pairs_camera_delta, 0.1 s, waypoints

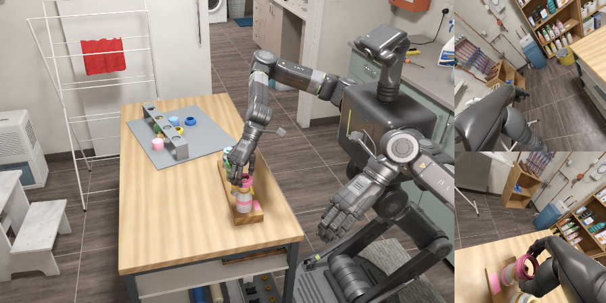R 58 92 1274, 4 84 54, -64 44 -63, 50, tips 14 13 124, 24 78 125, 6 79 125, -10 43 56, -22 42 51. L 267 171 877, 2 83 56, 89 -26 37, 96, tips 15 12 123, 21 -106 124, 4 -106 125, -13 -107 122, -28 -104 102. Base. Camera 950, -2 -83 -55

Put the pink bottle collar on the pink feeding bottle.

R: position x=+2 y=+35 z=+24 rotation rx=+0.0 ry=+0.0 rz=+0.1 grip=-14 thumb thumb_x=+2 thumb_y=+33 thumb_z=-8 index index_x=-2 index_y=-17 index_z=-3 middle middle_x=+0 middle_y=-16 middle_z=-4 ring ring_x=+0 ring_y=+0 ring_z=+0 little little_x=+1 little_y=-2 little_z=+1 | L: position x=+1 y=+0 z=+0 rotation rx=+0.1 ry=+0.3 rz=+0.1 | base forward=+0 left=+1 turn_left=+0.0
